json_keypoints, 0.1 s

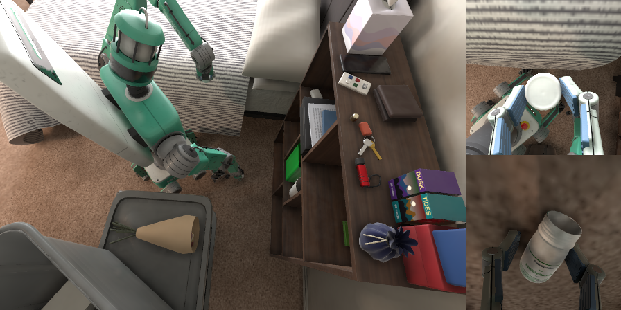R 363 -282 16, 24 -1 -97, 51 85 12, 58. L 356 49 789, 19 32 -93, 87 -50 0, 43. Base. Camera -15 -619 1582, 26 30 -92, 79 -61 3
{"right": {"points": [333.9, -280.6, 132.4, 343.4, -315.1, 11.5, 383.1, -249.1, 20.6]}, "left": {"points": [333.3, 9.7, 900.2, 383.4, 32.9, 789.1, 328.9, 64.3, 788.8]}, "base": [0.0, 0.0, 0.000]}

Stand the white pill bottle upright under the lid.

{"right": {"points": [336.4, -281.2, 132.0, 346.8, -315.1, 11.1, 385.9, -249.5, 20.5]}, "left": {"points": [333.7, 10.0, 899.7, 379.6, 35.4, 788.5, 333.4, 62.0, 788.3]}, "base": [-0.1, 0.0, 0.000]}
